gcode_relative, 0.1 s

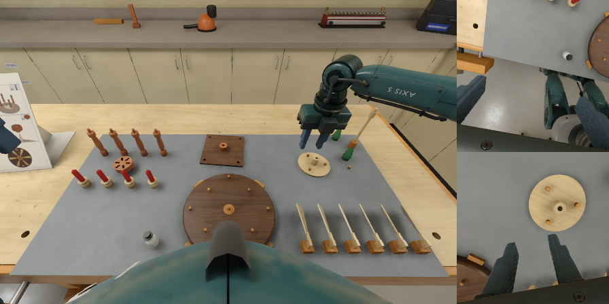R 507 -239 128, 0 0 -100, 0 -100 0, 38. L 270 317 368, 0 0 -100, 0 -100 0, 110. Base. Head 0 47. Camera 109 0 522, 68 0 -73, 0 -100 0

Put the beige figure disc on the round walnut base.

T1 G91 G1 X4.5 Y-12.0 Z-12.9
